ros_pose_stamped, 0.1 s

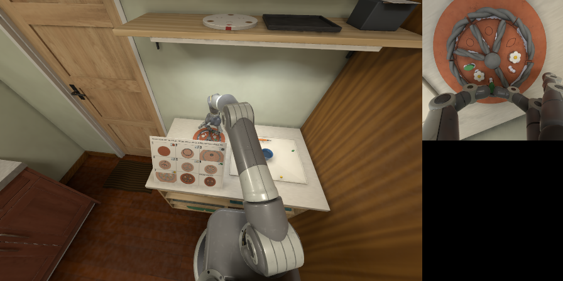R 754 223 907, 3 4 -100, 51 86 5, 5, tips 0 -17 158, 30 108 170, 0 12 160, -30 109 169. Base. Camera 16 164 1701, 63 6 -77, 10 -100 0
pose: {position: {x: 0.7538, y: 0.2229, z: 0.9068}, orientation: {x: 0.266, y: 0.964, z: 0.026, w: 0.009}}
gripper: {position: 0.0054}
thumb: {thumb_x: 0.0000, thumb_y: -0.0169, thumb_z: 0.1579}
index: {index_x: 0.0303, index_y: 0.1082, index_z: 0.1700}
middle: {middle_x: 0.0000, middle_y: 0.0119, middle_z: 0.1602}
ring: {ring_x: -0.0303, ring_y: 0.1095, ring_z: 0.1693}
base: {forward: 0.0000, left: 0.0000, turn_left: 0.000}

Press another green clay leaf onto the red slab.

pose: {position: {x: 0.7539, y: 0.2230, z: 0.8976}, orientation: {x: 0.266, y: 0.964, z: 0.026, w: 0.009}}
gripper: {position: 0.0005}
thumb: {thumb_x: 0.0000, thumb_y: -0.0137, thumb_z: 0.1563}
index: {index_x: 0.0303, index_y: 0.1082, index_z: 0.1699}
middle: {middle_x: 0.0000, middle_y: 0.0069, middle_z: 0.1575}
ring: {ring_x: -0.0303, ring_y: 0.1110, ring_z: 0.1686}
